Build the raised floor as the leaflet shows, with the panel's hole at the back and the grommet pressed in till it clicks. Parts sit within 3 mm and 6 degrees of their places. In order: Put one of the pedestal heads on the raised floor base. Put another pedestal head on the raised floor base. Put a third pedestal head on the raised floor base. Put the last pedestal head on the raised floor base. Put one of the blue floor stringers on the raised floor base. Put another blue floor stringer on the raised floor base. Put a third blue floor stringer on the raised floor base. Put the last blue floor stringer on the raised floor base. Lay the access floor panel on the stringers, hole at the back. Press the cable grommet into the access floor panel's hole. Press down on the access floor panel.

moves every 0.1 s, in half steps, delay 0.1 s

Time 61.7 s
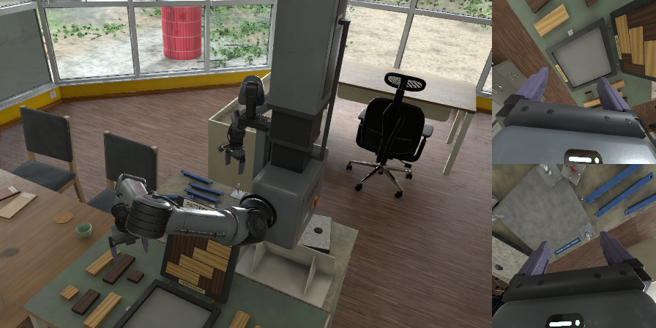C533 R501789674497600500436498577094e559670660 L410762497500600500590500543094e444664436

hold
R500496500 L500496500
R500484500e500484500 L500484500e500484500
R500468500e500468500 L500468500e500466500
R498454500e502456500 L498454500e502458500
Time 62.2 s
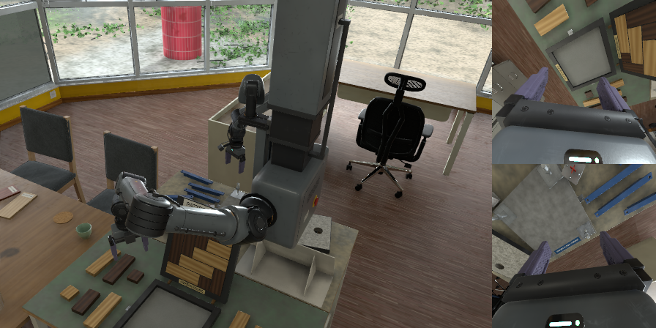C533 R502786674497600500436498577094e560669660 L410759497500600500590500543094e444663436

R500450500e504454498 L500450500e502456498
R500454500e502456498 L500454500e502456500
R500460500e500460500 L500460500e500460500
R500462500e500460500 L500462500e500462500
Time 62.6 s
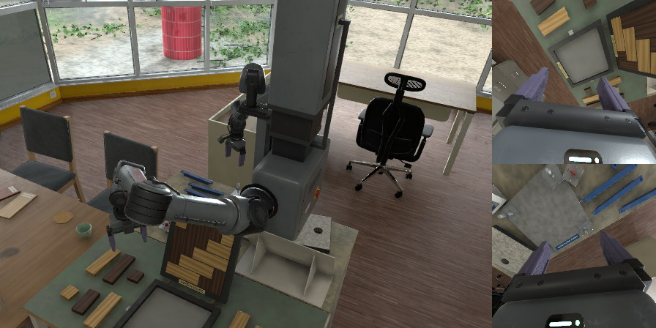C533 R501776674497600500436498577094e560659660 L410748497500600500590500543094e445653436

R500462500e500462500 L500462500e500462500
R500464500e500464500 L500464500e500462500
R500464500e500464500 L500464500e500462500
R500470500e496466502 L500470500e498466500
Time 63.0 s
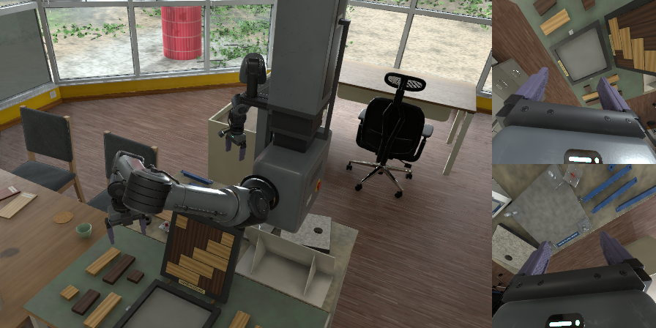C533 R501767674497600500436498577094e560650660 L410740497500600500590500543094e445644436

R500482500e494476504 L500484500e494476502
hold
hold
hold
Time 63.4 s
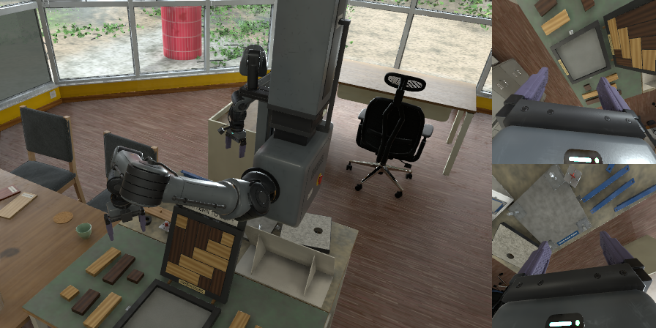C533 R501764674497600500436498577094e559645660 L410737497500600500590500543094e444639436

hold
R500500500
hold
R502500504
R504500508500502502500
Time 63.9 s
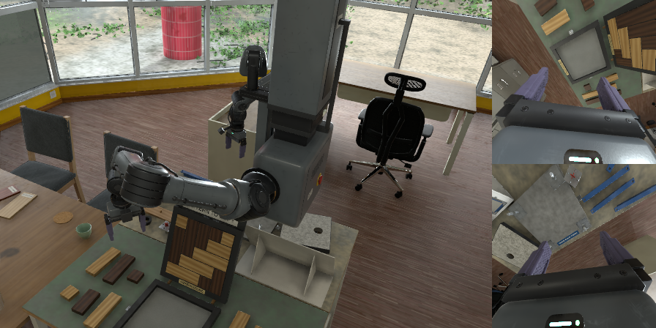C533 R502764675497600500436498577094e559645660 L410737497500600500590500543094e444639436

R506502512502504504500
R510504518502504504500e526514506
R514504522502504506500e534520509
R518506526502506506500e540522509
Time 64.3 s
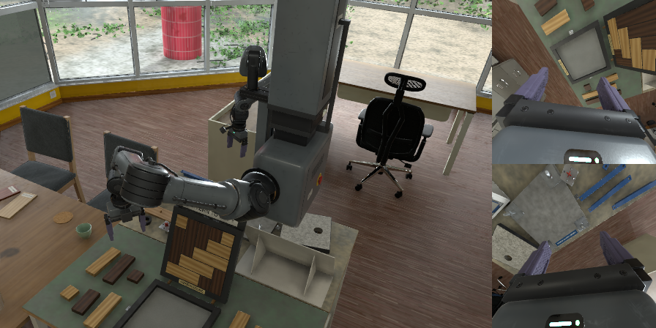C533 R503765678494600501438496578094e563647661 L410737497500600500590500543094e444639436

R520510528502506506500e542526509
R524514528502508508500e546530507
R526516528502508508500e552536507
R528522528502508508500e554544507
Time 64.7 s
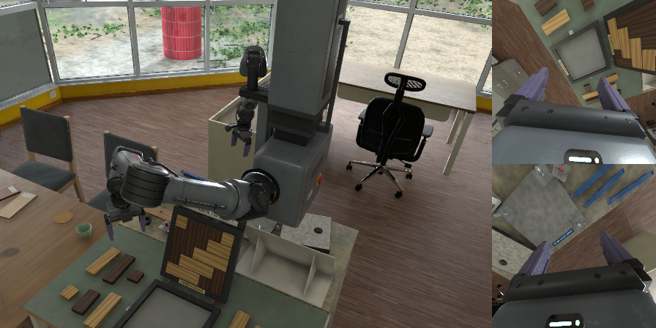C533 R508767684488599503443491582094e572653663 L410737497500600500590500543094e444640436

R530528526500508510500e554552505
R532536520500508508500e558556501
R532542514500510508500e554566499
R528548508500510508500e556574495
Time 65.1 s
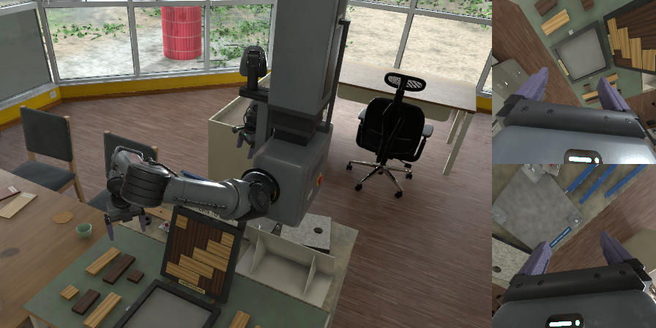C533 R515774689482598504449487585094e585664664 L410737497500600500590500543094e444639436

R524556504498508510500e550578491
R516562498498510510500e544584487
R504566492498512512500e538592483
R490572492498514514500e530598478
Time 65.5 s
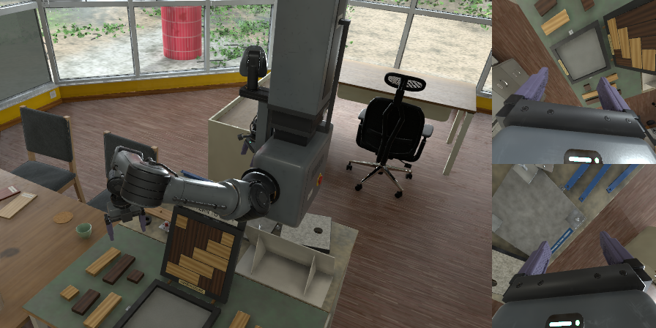C533 R519787690475597504457485589094e596682662 L410737497500600500590500543094e444639436

R474576492500518518500e520600474
R456576491502524520500
R444576491502530522500
R430574491502534522500
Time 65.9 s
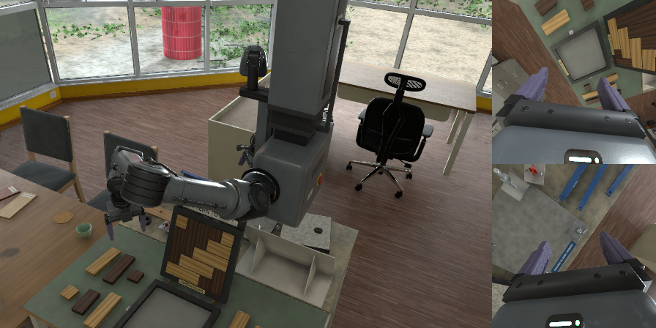C533 R512804688462592508474481595094e600705657 L410737497500600500590500543094e444639436

R420570487502536522500e473598464
R410564479502536522500e461592461
R404558469500536518500e451590457
R399554456498534516500e441586455
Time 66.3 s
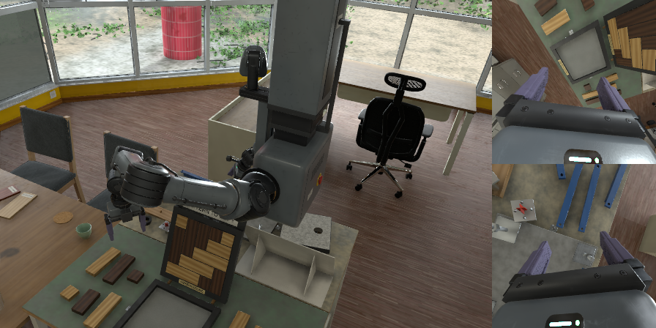C533 R493819683452585520503479598094e594727648 L410737497500600500590500543094e444639436

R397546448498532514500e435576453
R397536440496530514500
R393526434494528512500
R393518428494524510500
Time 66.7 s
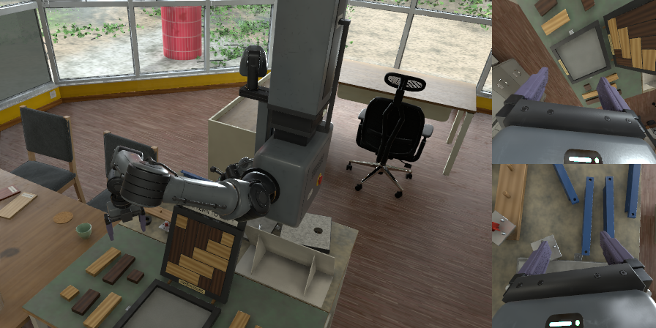C533 R470829671449581528528484595094e579745638 L410737497500600500590500543094e444639436

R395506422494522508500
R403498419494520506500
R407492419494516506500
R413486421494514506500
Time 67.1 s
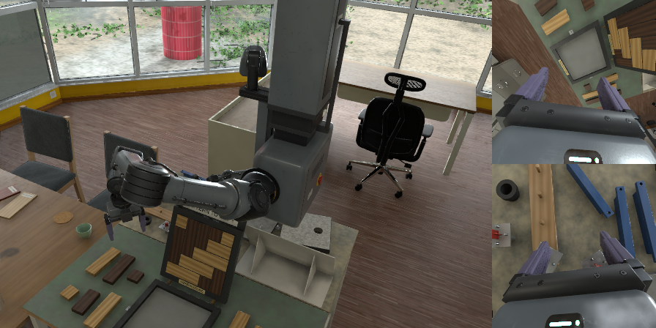C533 R449830655449580532542490590094e561754627 L410737497500600500590500543094e444639436

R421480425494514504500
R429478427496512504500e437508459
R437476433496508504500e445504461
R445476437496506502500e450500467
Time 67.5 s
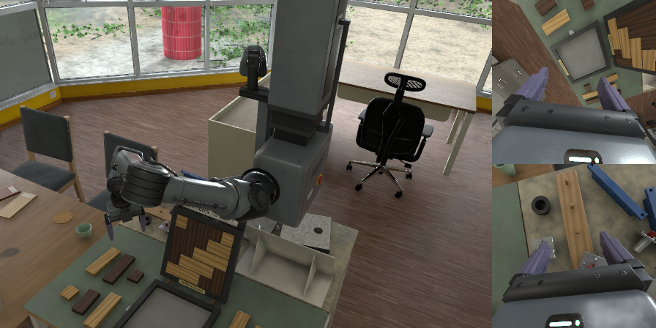C533 R429826636450580534552497585094e546756618 L410737497500600500590500543094e444639436

R455478449498506502500e456498473
R463480455498506502500
R473484466
R480486476498502500500
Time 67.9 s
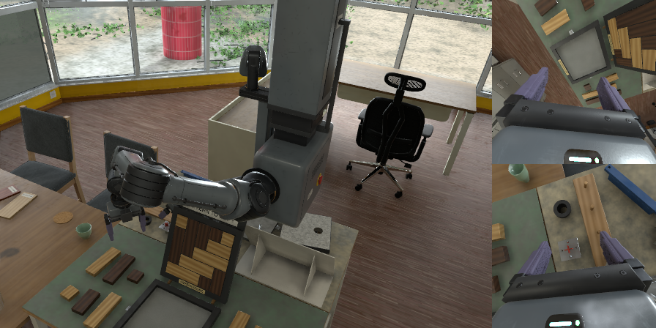C533 R420821624450580534555499583094e536756612 L410737497500600500590500543094e444639436

R490492486
R496498492
hold
hold
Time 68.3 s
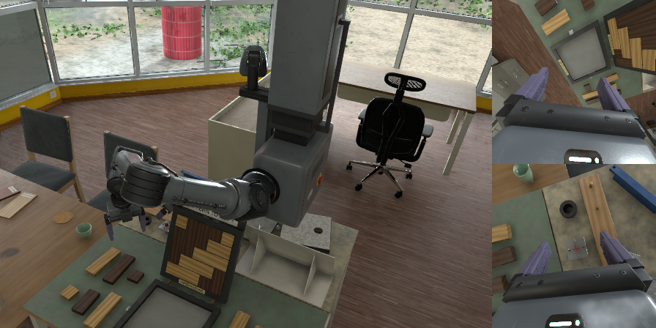C533 R418819622451580534556500583094e533755610 L410737497500600500590500543094e444639436

R500528502500500502478
R500556502
R500558500
R500542498
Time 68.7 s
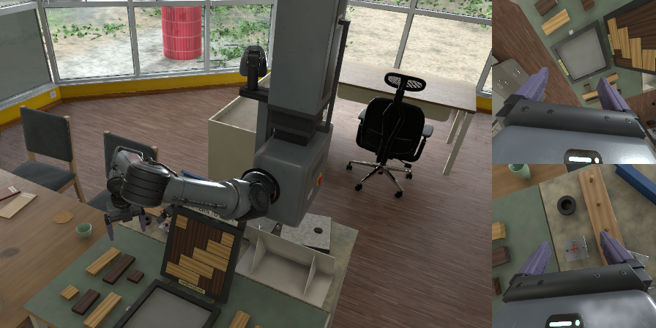C533 R418826622450580534556500583094e532755609 L410737497500600500590500543094e444639436

R502524498
R502508500
hold
hold
hold
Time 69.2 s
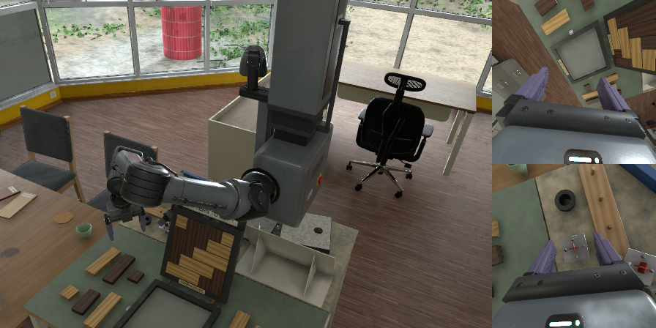C533 R418832622450580534556500583072e529755607 L410737497500600500590500543094e444639436

hold
R498510496500492500500
R498522492498486500500
R500534494500490500500
R500540498500496500500e482498482
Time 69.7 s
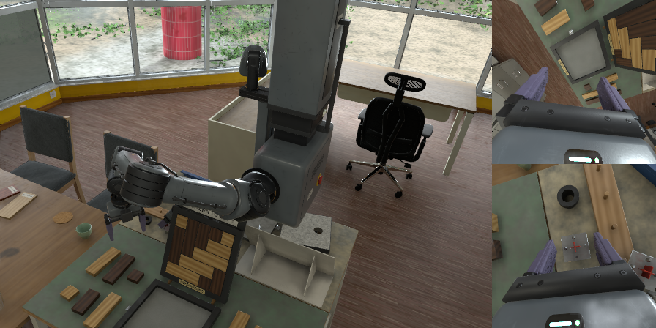C533 R418834621448580531552500586072e529755607 L410737497500600500590500543094e444639436

R498540498e478496478
R500534500
R500520500
hold
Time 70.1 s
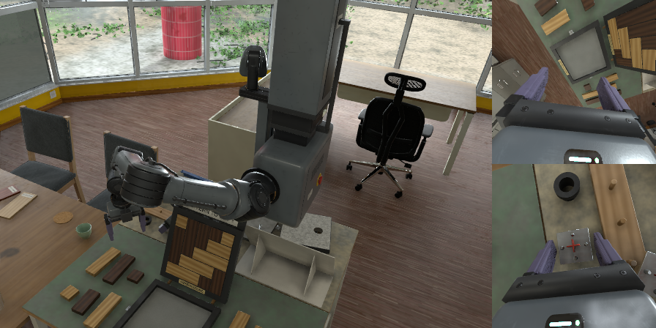C533 R417843621448580530550500587072e525754603 L410737497500600500590500543094e444639436

hold
R502500500500500500460
R502500500500500500460
R500500500500500500460
R500500500500500500460
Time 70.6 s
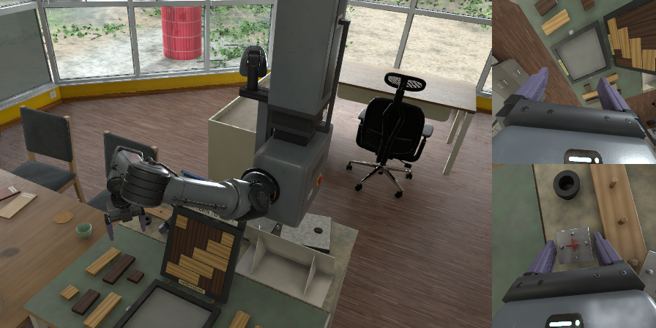C533 R418844621448580530550500587065e524754603 L410737497500600500590500543094e444639436

R500500500500500500490
R500500500500500500490
R500500500500500500490
hold
R500494500
R508468500
R520442500
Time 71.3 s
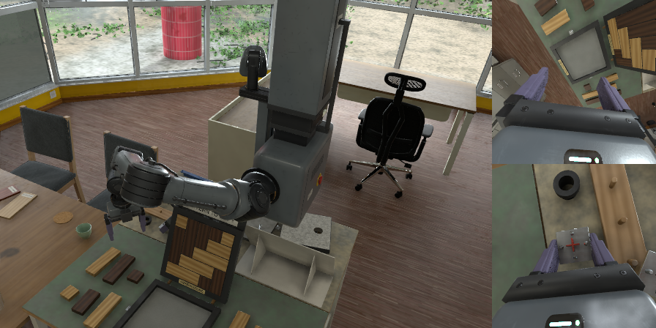C533 R418843621448580530550500587058e525754603 L410737497500600500590500543094e444639436

R552444499
R582460493500498500500
R598474491e610518530
R598480493e604510524
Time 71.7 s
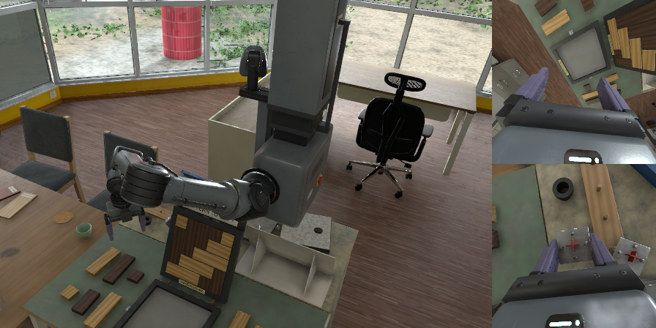C533 R429832620448580529550500587058e543758612 L410737497500600500590500543094e444639436

R596482493e600502525
R598484493500498500500e596494527
R600486491e594486527
R598486491e590478527
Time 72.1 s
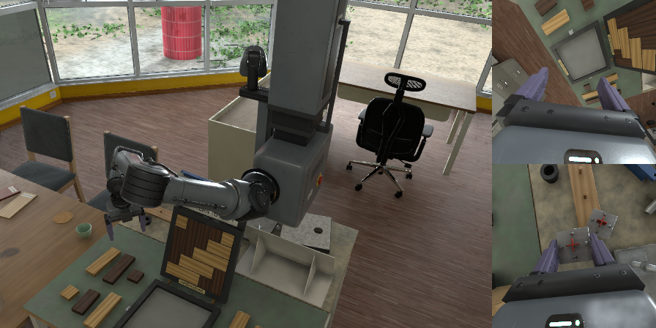C533 R451828618448580529549501587058e566759618 L410737497500600500590500543094e444639436

R598484493500498500500e584472529
R598484493e582466529
R598484493e578460529
R598484491e572456527
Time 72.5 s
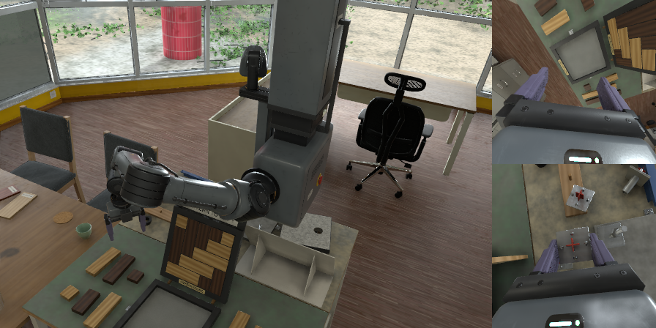C533 R473824617447580528548501588058e585753624 L410737497500600500590500543094e444639436

R598484493502498500500e568452527
R598484493
R598484493
R598484493
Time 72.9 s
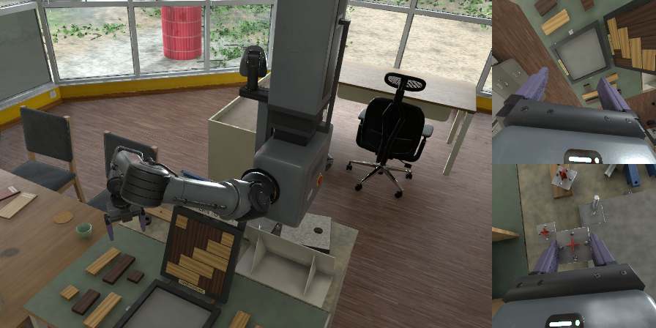C533 R496820615447580528547500588058e601742631 L410737497500600500590500543094e444640436

R598484493500498500500
R596484491
R594486493
R588490493
